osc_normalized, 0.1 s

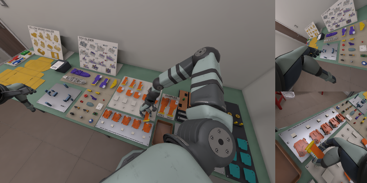R 316 -239 73, -49 -12 -86, 56 72 -41, 32, tips 13 17 104, 20 61 105, 5 61 105, -9 36 47. L 520 212 389, 0 0 -100, -100 0 0, 81, tips 13 10 103, 18 -89 104, 3 -89 105, -11 -90 102. Base. Head -31 54. Camera 116 -39 747, 50 -30 -81, -52 -85 0

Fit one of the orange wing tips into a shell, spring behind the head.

[-0.104, 0.085, -0.002, -0.024, 0.060, 0.003, 0.57, 0.000, 0.000, 0.000, 0.000, 0.000, 0.000, 0.000, 0.000, 0.000, 0.000, 0.000, 0.000, 0.000, 0.000, 0.000, 0.000, 0.000, 0.000, -1.00, 0.000, 0.000, 0.000, 0.000, 0.000, 0.000, 0.000, 0.000, 0.000, 0.000, 0.000, 0.000, 0.000, 0.000, 0.000, 0.000, 0.000]
